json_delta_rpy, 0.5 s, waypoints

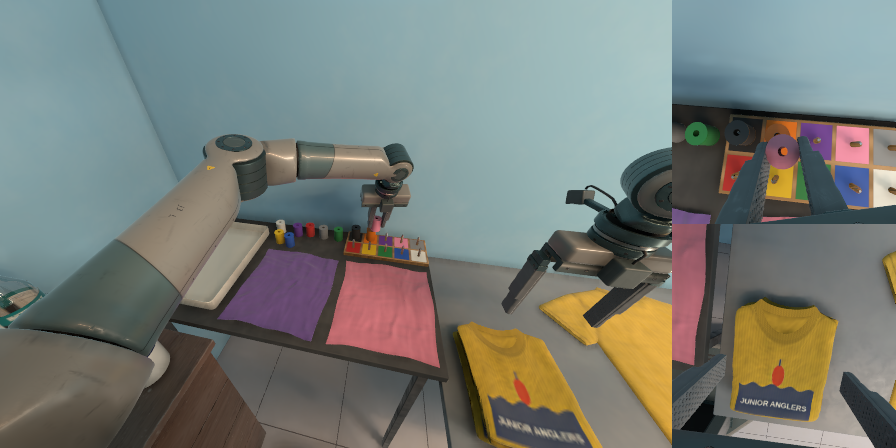R 457 -325 1008, 0 0 -100, 1 -100 0, 128. L 760 5 950, 36 9 -93, 22 -97 -1, 31. Base. Head 11 36. Camera 142 15 1382, 79 16 -58, 20 -98 0

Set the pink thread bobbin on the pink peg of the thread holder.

{"right": {"position": {"x": -0.1, "y": 0.0, "z": 0.0}}, "left": {"position": {"x": 15.3, "y": -84.7, "z": -5.1}, "rotation": {"roll": -0.1, "pitch": -0.4, "yaw": -13.5}, "grip": 0.21}, "base": {"forward": 0.1, "left": 0.1, "turn_left": 0.0}}
